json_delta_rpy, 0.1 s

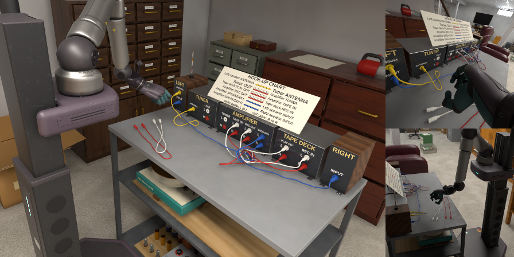R 514 145 122, 46 5 -89, 45 -87 18, 11, tips 18 28 107, 17 66 108, 6 43 74, -10 40 66, -21 39 60. Base. Camera -348 -902 697, 64 62 -46, 72 -69 6

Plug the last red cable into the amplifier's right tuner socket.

{"arm": {"position": {"x": -14.6, "y": 2.5, "z": -4.9}, "rotation": {"roll": -0.6, "pitch": 0.8, "yaw": 5.5}}}
